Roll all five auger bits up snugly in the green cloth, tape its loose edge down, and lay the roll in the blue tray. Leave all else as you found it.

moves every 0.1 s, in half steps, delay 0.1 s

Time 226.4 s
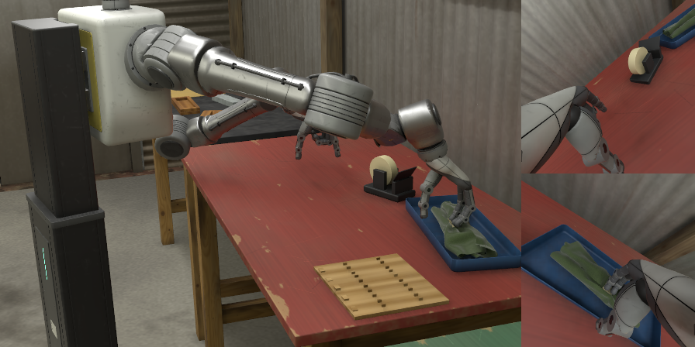C518 R592657647475597498596525508055t513516634i525586635m506587636r488587631e529576576 L533653763500600500401500484065t510505633i516393636m507453580r489456571e430640775

R487508500m500499500
R492506500
R496502501
hold
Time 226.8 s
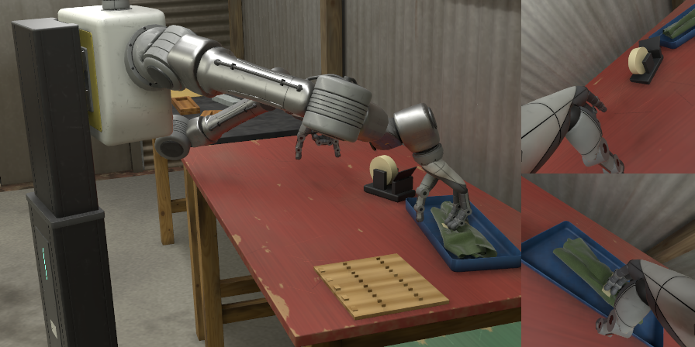C518 R590659646475597498596526508054t513516634i525586635m507586636r488587631e529577575 L533653763500600500401500484065t510505633i516393636m507453580r489456571e430640775

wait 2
R494504500501500498500
R492508500502500494500
R490512499500500494500
R490512499500500494500
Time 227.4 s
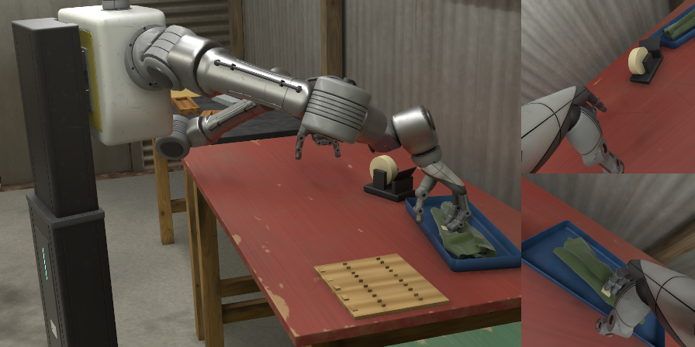C518 R590660646476597498597524508054t513516634i525586635m507586636r488587631e528577574 L533653763500600500401500484065t510505633i516393636m507453580r489456571e430640775

R489512501502500494500
R489512501502500494500
hold
hold
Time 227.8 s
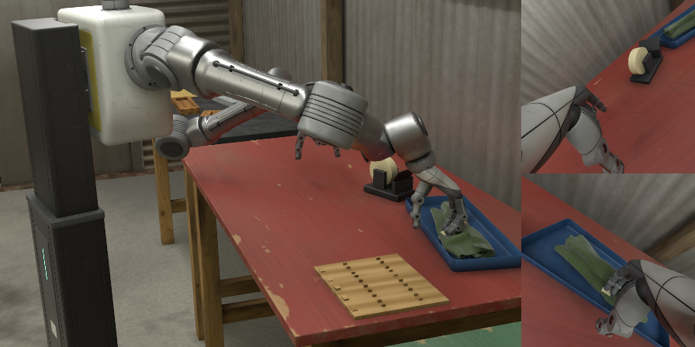C518 R588662646481598499598519508053t513516634i525585635m507585635r488587631e526579573 L533653763500600500401500484065t510505633i516393636m507453580r489456571e430640775

Rm500501500
hold
R498498499
R498488499m500502500
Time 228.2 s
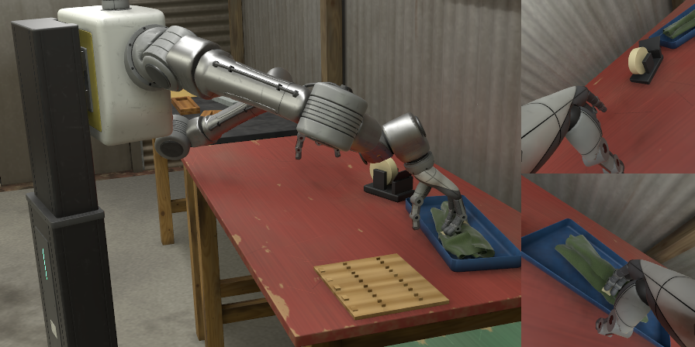C518 R588663646482598499598519508053t513516634i525585635m506585635r488587631e526580573 L533653763500600500401500484065t510505633i516393636m507453580r489456571e430640775

R498472499
R508456502499500498500
R520446504500500494500m500499500e508472502
R524450503500500492500m500499500
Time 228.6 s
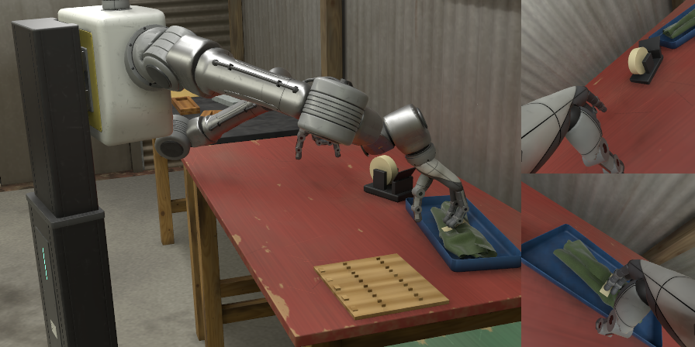C518 R590657646483598498598517508054t513516634i525585635m507587635r488587631e526577572 L533653763500600500401500484065t510505633i516393636m507453580r489456571e430640775

R522460502
R512476501501500496500
R502490501501500498500
hold
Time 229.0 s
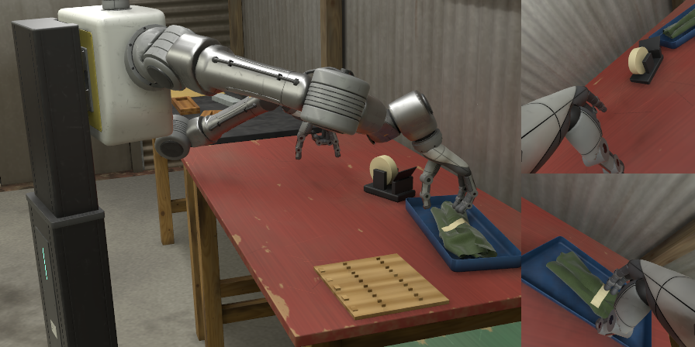C518 R594650647486599499599514508054t513516634i525585635m507586635r488587631e527573573 L533653763500600500401500484065t510505633i516393636m507453580r489456571e430640775

hold
R489516507499500502500
R482534511
R480538511499500502500
R486532506
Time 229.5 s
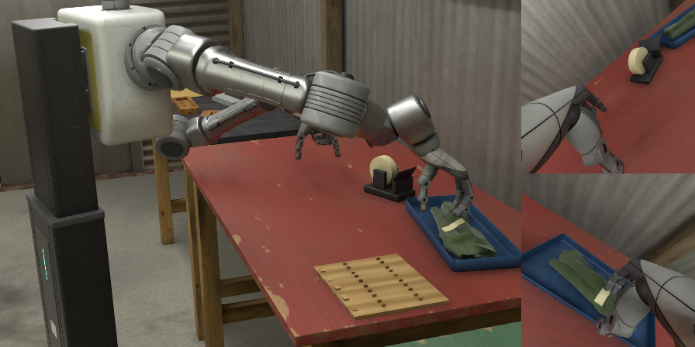C518 R592654648485599499599515508054t513516634i525585635m507586635r488587631e528575573 L533653763500600500401500484065t510505633i516393636m507453580r489456571e430640775

R493524502
R496520501
R492510500
R489500501
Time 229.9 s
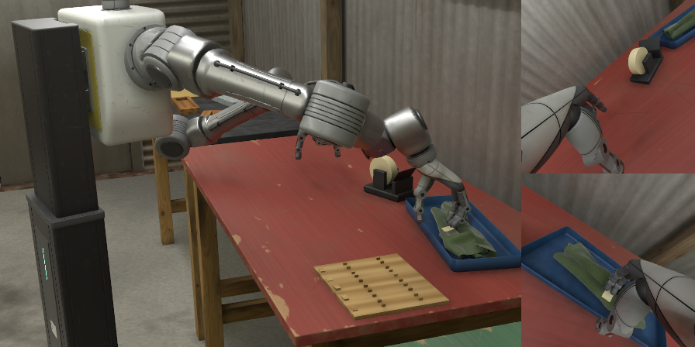C518 R591660649485599499598515508054t513516634i525585635m507586635r488587631e527579574 L533653763500600500401500484065t510505633i516393636m507453580r489456571e430640775

R487500500
R485506500
R488512499
R494514500
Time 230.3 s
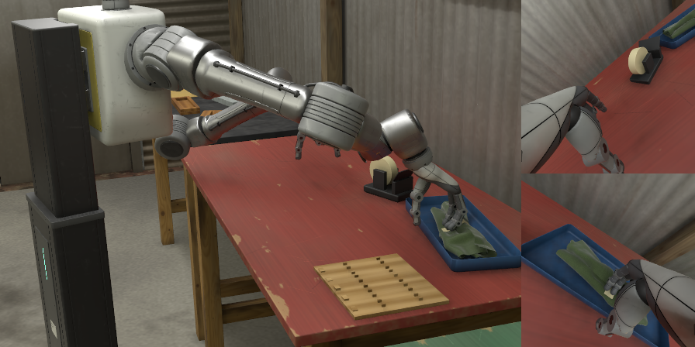C518 R589661648485599498598515508054t513516634i525585635m507586635r488587631e527580573 L533653763500600500401500484065t510505633i516393636m507453580r489456571e430640775

R496510501
hold
hold
Rm500502501
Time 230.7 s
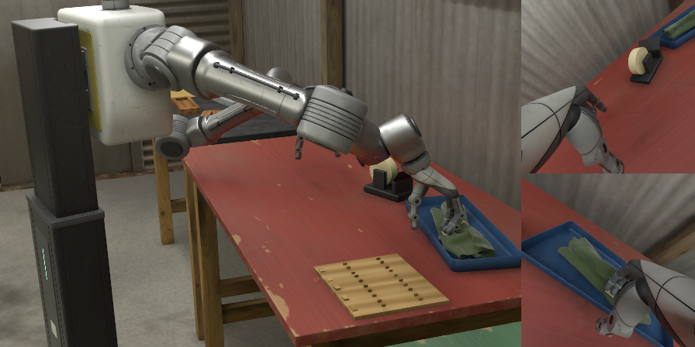C518 R588663649485599499599515508053t513516634i525585635m506585635r488587631e526581574 L533653763500600500401500484065t510505633i516393636m507453580r489456571e430640775

R498496499t500499500i500502500m500504501r500502500
R498478499t499495500i500506500m500508501r500505500
R501454498501500498500t499492500i500509500m500513500r500508500
R504428493501500490500t498489500i500511500m500514499r500510500
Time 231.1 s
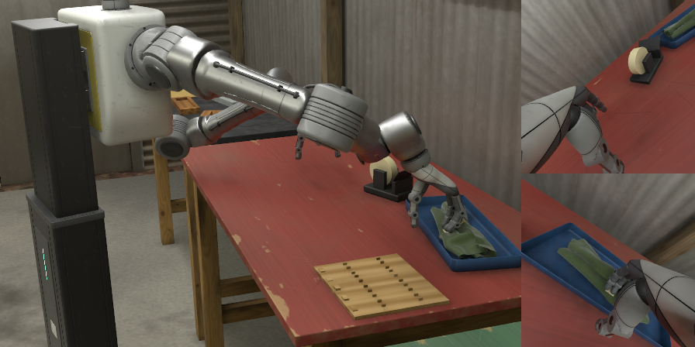C518 R588661648485599499599515508060t512513634i525589635m507590636r488590631e526580573 L533653763500600500401500484065t510505633i516393636m507453580r489456571e430640775

R508410486502500480500t498489500i500511500r500511500e489450474
R510404480502500473500t498490500i500509500m500507500r500510500e484446470
R513406479502500471500i500506500
R511426484502500478500
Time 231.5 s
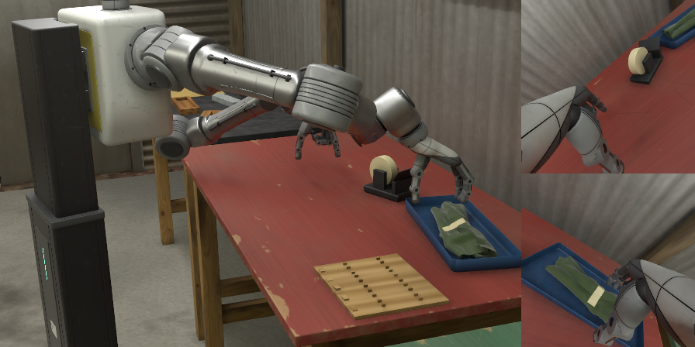C518 R591642645501600500600499508086t510500634i525602635m507603635r488603632e524570568 L533653763500600500401500484065t510505633i516393636m507453580r489456571e430640775

R507448490503500484500
R503472497
hold
hold
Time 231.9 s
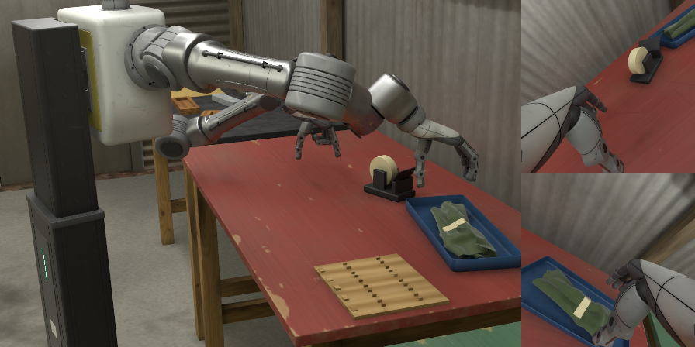C518 R593633643510599501599490508090t510498634i525604635m507604635r488604632e521565564 L533653763500600500401500484065t510505633i516393636m507453580r489456571e430640775

hold
hold
hold
hold
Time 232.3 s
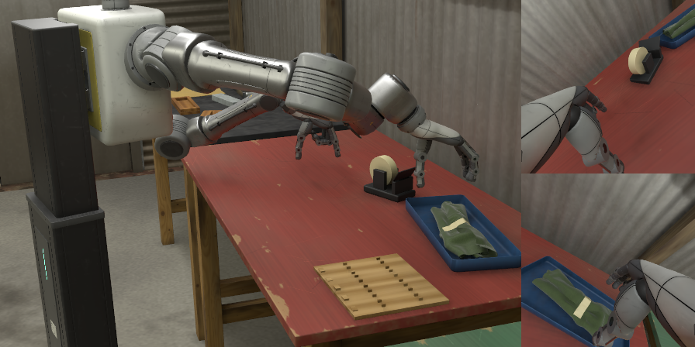C518 R593633643510599501599490508090t510498634i525604635m507604635r488604632e521565564 L533653763500600500401500484065t510505633i516393636m507453580r489456571e430640775

hold
hold
hold
hold
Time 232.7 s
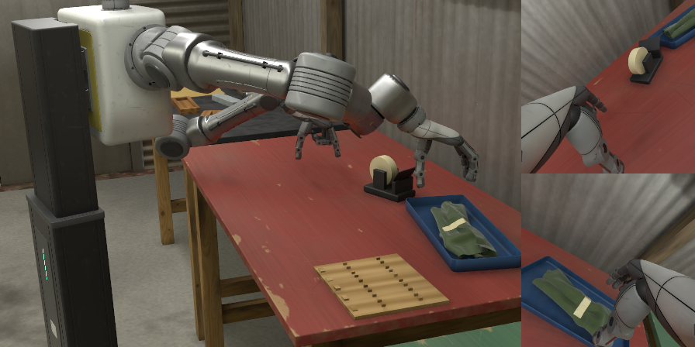C518 R593633643510599501599490508090t510498634i525604635m507604635r488604632e521565564 L533653763500600500401500484065t510505633i516393636m507453580r489456571e430640775

done
